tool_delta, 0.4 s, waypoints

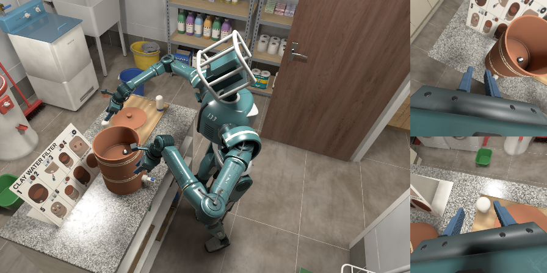R -506 1136 1203, -58 81 -9, -15 0 99, 66. L -230 964 705, -57 82 3, 5 0 100, 26. Base. Camera 2116, 4 73 68, 100 -5 0

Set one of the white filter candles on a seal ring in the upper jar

R485509543499500502500 L500500500 B500500500
